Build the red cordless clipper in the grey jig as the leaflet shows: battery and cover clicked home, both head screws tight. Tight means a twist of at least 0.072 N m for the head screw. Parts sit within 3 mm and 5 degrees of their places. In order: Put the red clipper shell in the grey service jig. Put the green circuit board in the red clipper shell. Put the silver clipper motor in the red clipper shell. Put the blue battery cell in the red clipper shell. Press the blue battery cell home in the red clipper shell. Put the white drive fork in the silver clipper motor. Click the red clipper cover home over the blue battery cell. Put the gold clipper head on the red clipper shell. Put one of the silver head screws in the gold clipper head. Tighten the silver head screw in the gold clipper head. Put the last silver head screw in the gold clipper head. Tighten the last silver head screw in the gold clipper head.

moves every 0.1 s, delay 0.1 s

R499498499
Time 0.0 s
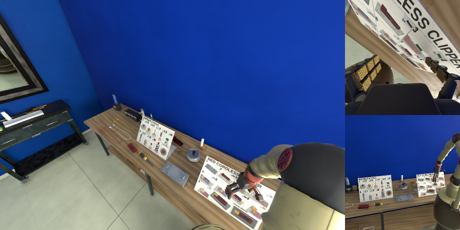C536 R601702324500600501599500515132e563550273

B501503500
R500499499 B505509500
B511518500
B516527500
B521536500
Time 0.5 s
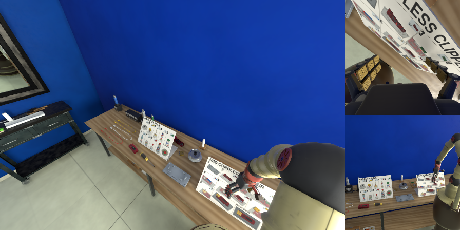C536 R600702324500600501599500515132e560550273

B525543500
B528549500
B531553500
B533556500
B533558500
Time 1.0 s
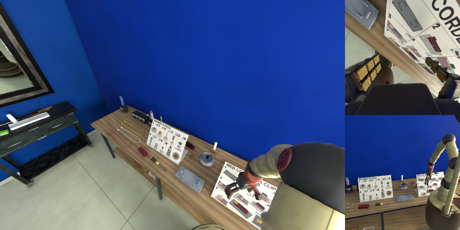C536 R601702324500600500599500515132e562550273

B533558500
B533556500
B531553500
B528548500
B524541500
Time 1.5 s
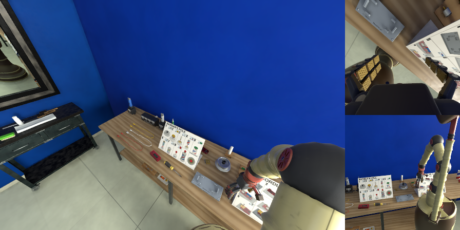C536 R602701324501600500599499515132e564549272

B520534500
B515526499
B510517499
B505508500
hold
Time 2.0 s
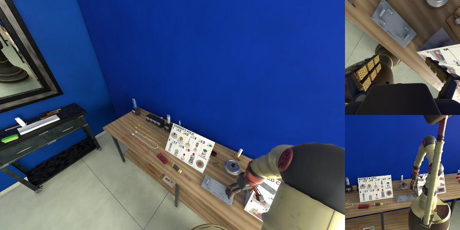C536 R602701323501600500599499515132e564549272

hold
hold
hold
hold
hold
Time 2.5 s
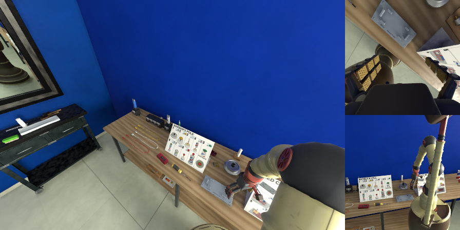C536 R601702324500600500599500515132e563550273

hold
hold
R498491510500498500460
R497483524500496500460
R496475537500495500460
R496469544500494500500
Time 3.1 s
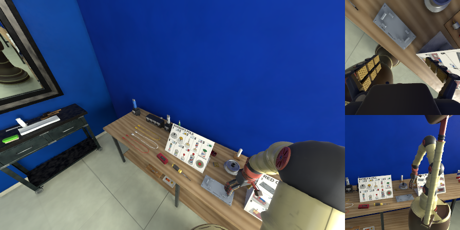C536 R600697331500600500598500519132e562549275

R496464549500493500500
R497463550501493501500
R497463551501492501460
R498464551501492500460
R497464551500493500460
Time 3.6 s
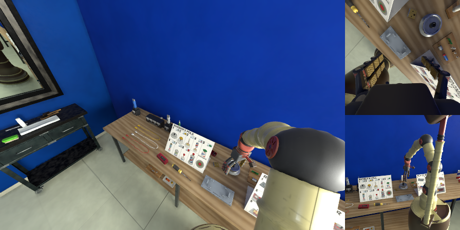C536 R599678359500600500595500532105e561548283

R497464552500493500468
R497464552501492500500
R497464551501492501500
R497464551501493501500
R497464552501493500500
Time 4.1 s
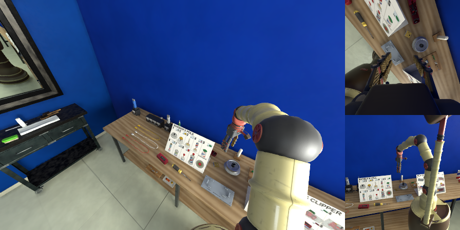C536 R597659387500600499589500546069e563552298

R497467554501492500500
R496471555501492500500
R497479557501492500500
R497488559501491500500
R497507556501491500500
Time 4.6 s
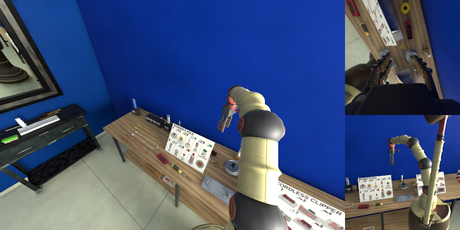C536 R596645415500600499582501557069e565561315

R496527550501493500500
R497545536502495500500
R499555522502496500500
R499559510
R499561503
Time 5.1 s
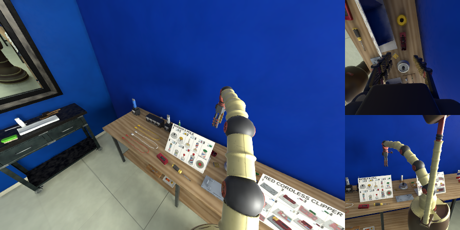C536 R595665438500600499574501567069e568587337

R499563499
R499564498
R500565498
R500564498
R500561497
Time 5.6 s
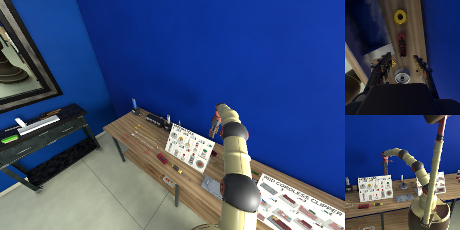C536 R595699440500600499574501567069e570600343

R499556497
R499547497
R499539497
R500528498
R500519498
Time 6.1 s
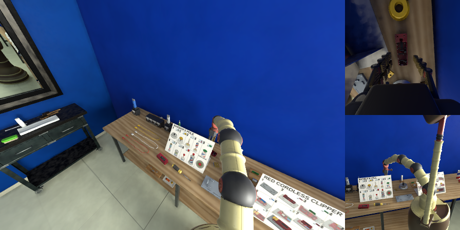C536 R595726439500600499574501567069e571613347

R499508498
R499501498
R499498498
hold
hold
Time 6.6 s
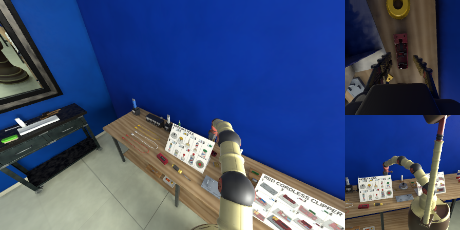C536 R595730439500600500574500567069e571614347

hold
R499497498
R498496497
hold
hold
hold
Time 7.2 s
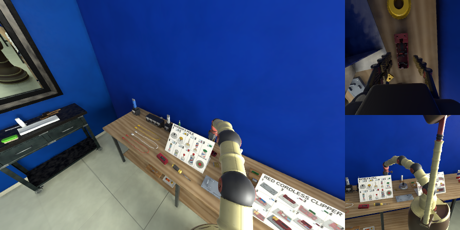C536 R595730439500600500574500567069e571613347

R498509499500499500500
R497520500500498500500
R497524499500498500500
R497519500
R498516499
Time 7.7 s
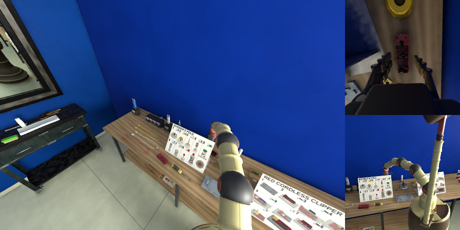C536 R594740439500600499573501569069e571620349

R499514498
R499514498
R499512498
R499506499
hold
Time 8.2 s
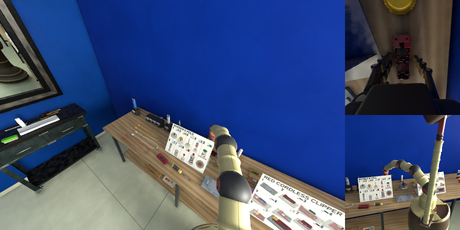C536 R593747439500600500573501569069e571625350

hold
R499497498500499500472
hold
hold
hold
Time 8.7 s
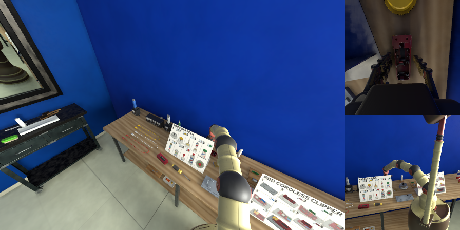C536 R593747439500600500572501569069e571626350

hold
hold
hold
hold
hold
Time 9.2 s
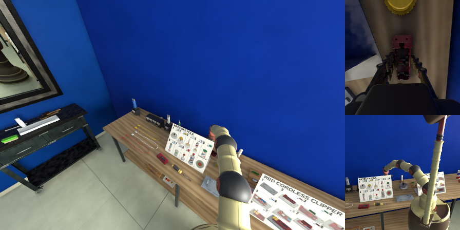C536 R593747439500600500572501569050e571626350

hold
hold
hold
R500487498
R501474499
R510461501
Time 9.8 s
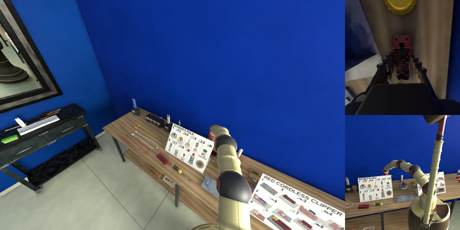C536 R593746439500600500572501569049e571624349

R520457500500499500500
R534456501500498500500
R545458498500498500500
R548466483500497500500
R545473466500497500500
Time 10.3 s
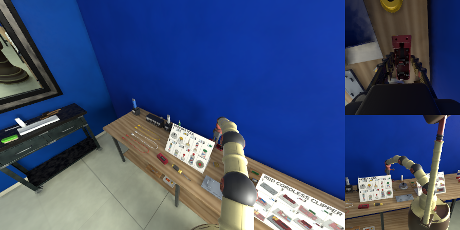C536 R608724440500600500570500571049e578615347

R536480451500497499500
R526485443500497499500
R511490438499497500500
R497493437498497500500
R484495437498497500500
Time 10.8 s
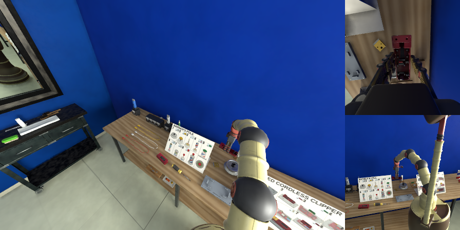C536 R625715411500600501566499575049e584588328

R474496439499497500500
R467496442499497500500
R463496444
R461497445498498501500
R460499447499497501500
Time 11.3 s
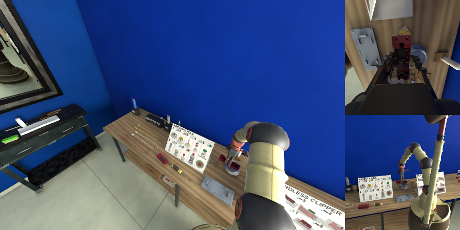C536 R610714380501600501562499578049e575569310

R460502448499497501500
R461507448499497501500
R465517454
R472527463499498500500
R484534479
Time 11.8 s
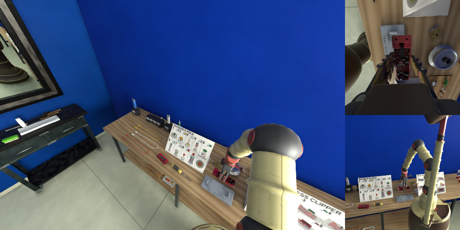C536 R590720354500600501558499581049e567564302

R494535493
R500529499
R500520499
R500508499
hold
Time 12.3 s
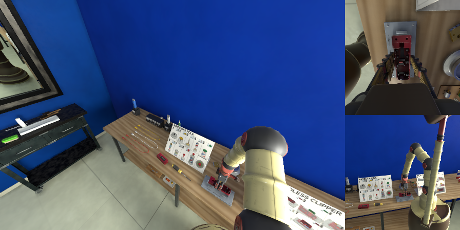C536 R587735351500600499557500582049e569572308

hold
hold
R499503500
R498507500
R497508500
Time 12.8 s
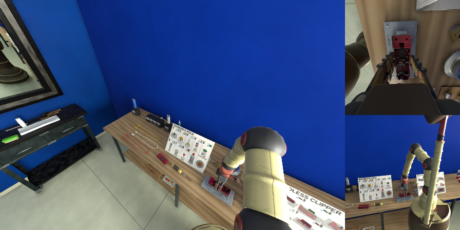C536 R588736351500600500557500582049e570573309

R498506500
R498503499
R499500499
R499500499
R500502499
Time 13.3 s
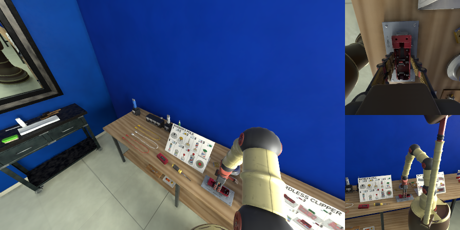C536 R587740351500600500557500582049e570575311

R500503499
R499503499
R499501499
hold
hold
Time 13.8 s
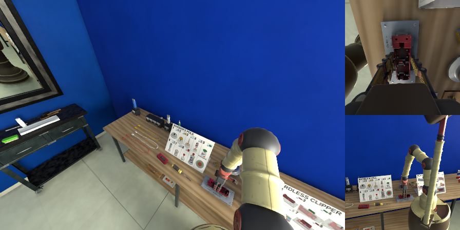C536 R587742351500600500557500582049e571577312

R499501499
R499504499
hold
hold
hold
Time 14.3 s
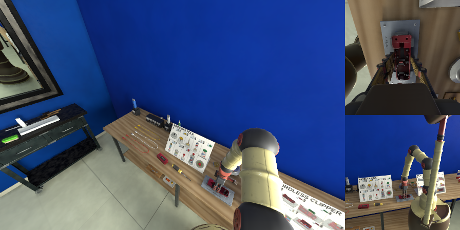C536 R587744351500600500557500582049e571578313

R499498499500501500513
hold
hold
hold
hold
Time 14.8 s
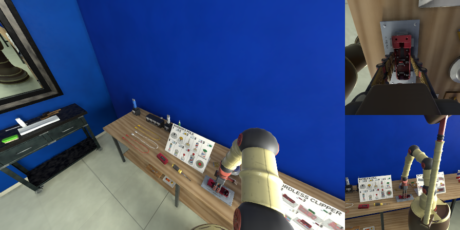C536 R587744351500600500558500581053e571578313

hold
hold
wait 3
R500487499e497493493
R500474499e495485486
R501462500e492478480
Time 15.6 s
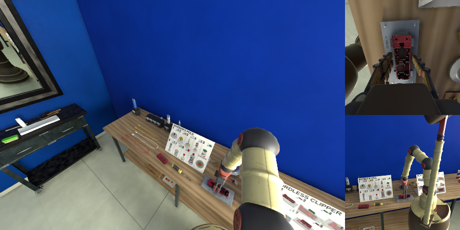C536 R587742351500600500558500581062e570577311

R504456502500500500460
R515453511
R527453520
R536460528
R542468533
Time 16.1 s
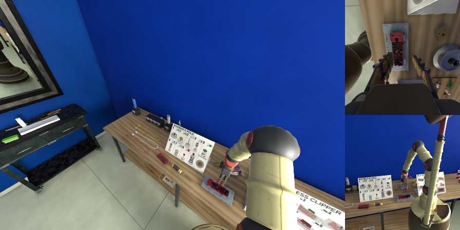C536 R596716358500600500558500582059e570563301

R545475535500501500500
R546479536
R546483536
R547485536500501499500
R548488534
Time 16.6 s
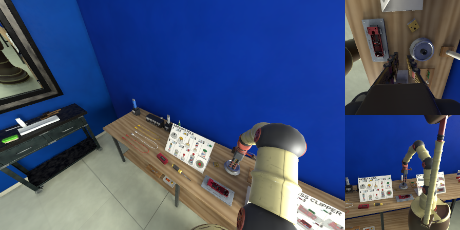C536 R618706375499600500559501581022e578568307

R550491532
R553496525501501499500
R556500516
R557508503
R555515490501501499500
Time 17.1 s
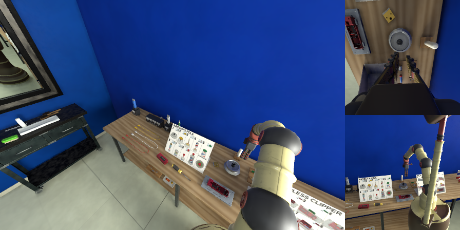C536 R649703390499600499560501580022e597584317

R550523479
R545527474
R537533475
R529536480
R515538488
